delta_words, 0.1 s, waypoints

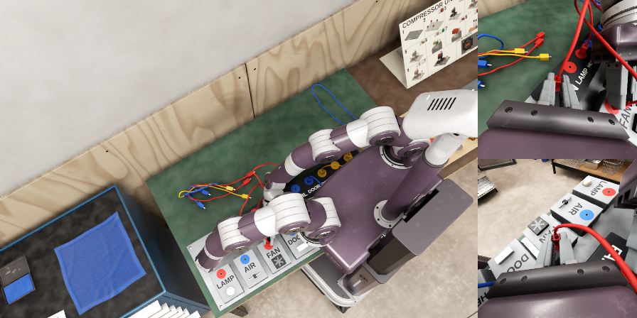R -65 1488 313, -15 56 -81, -98 -1 17, 15. L -171 1484 385, 41 56 72, 87 0 -50, 15. Base. Camera 1554, -11 91 39, 99 12 0

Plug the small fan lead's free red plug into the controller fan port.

R down 10 near 3 tipaway 1 tipright 1 close 14 L right 2 down 9 away 3 tipaway 0 close 7 B500500500
